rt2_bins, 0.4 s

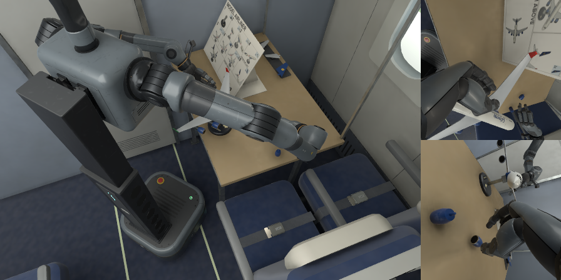R 416 -497 910, 53 21 -82, -12 98 17, 21, tips 17 21 124, 26 72 125, 6 44 75, -13 40 66. L 424 -156 1009, -4 -99 -16, -9 -15 98, 20, tips 17 -29 124, 25 -65 125, 6 -64 125, -13 -40 66. Base. Camera -320 -660 1939, 44 33 -84, 52 -85 -6

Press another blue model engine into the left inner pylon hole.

0 128 128 128 128 128 128 201 128 128 128 128 128 128 128 128 128 128 128 128 130 128 105 128 125 129 204 128 128 128 128 128 128 128 128 128 128 128 128 128 128 128
